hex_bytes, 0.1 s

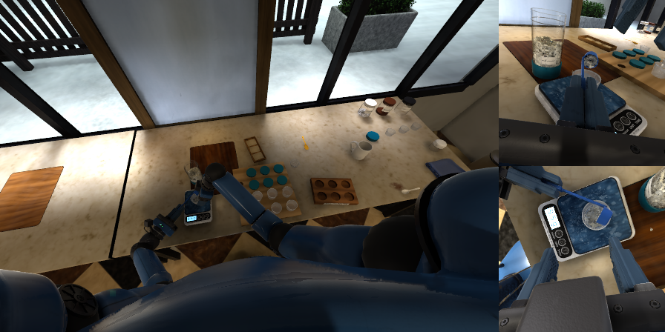R -215 763 330, -42 91 0, 0 0 100, 66. L -325 827 295, 52 8 85, 85 0 -52, 6. Base. Head -10 57. Camera 922, 0 84 54, 100 0 0

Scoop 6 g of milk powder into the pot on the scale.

8008008008008008004BD817801809804776812FFF800800800800800
